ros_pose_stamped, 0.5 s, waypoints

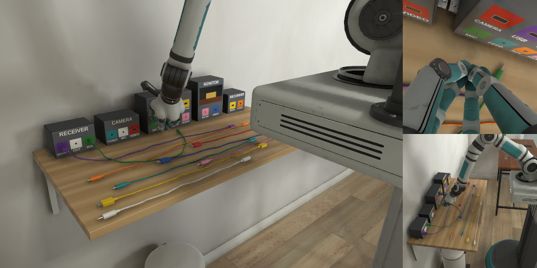R 670 69 973, 58 -17 -80, -51 -84 -18, 8, tips 0 -11 147, 4 0 149, 11 10 152, -4 10 151, -9 -1 150. Base. Camera -161 588 1336, 71 -59 -38, -63 -77 1
pose: {position: {x: 0.6695, y: 0.0686, z: 0.9730}, orientation: {x: -0.906, y: 0.280, z: -0.319, w: 0.003}}
gripper: {position: 0.0085}
thumb: {thumb_x: 0.0000, thumb_y: -0.0115, thumb_z: 0.1475}
index: {index_x: 0.0041, index_y: 0.0004, index_z: 0.1491}
middle: {middle_x: 0.0109, middle_y: 0.0098, middle_z: 0.1524}
ring: {ring_x: -0.0035, ring_y: 0.0099, ring_z: 0.1509}
little: {little_x: -0.0095, little_y: -0.0014, little_z: 0.1496}
base: {forward: 0.0000, left: 0.0000, turn_left: 0.000}

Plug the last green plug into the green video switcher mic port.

pose: {position: {x: 0.6641, y: 0.0609, z: 0.9773}, orientation: {x: -0.901, y: 0.279, z: -0.331, w: 0.004}}
gripper: {position: 0.0141}
thumb: {thumb_x: 0.0000, thumb_y: -0.0189, thumb_z: 0.1470}
index: {index_x: 0.0157, index_y: 0.0023, index_z: 0.1490}
middle: {middle_x: 0.0152, middle_y: 0.0095, middle_z: 0.1472}
ring: {ring_x: -0.0099, ring_y: 0.0142, ring_z: 0.1485}
little: {little_x: -0.0176, little_y: -0.0034, little_z: 0.1477}
base: {forward: 0.0003, left: 0.0000, turn_left: -0.001}
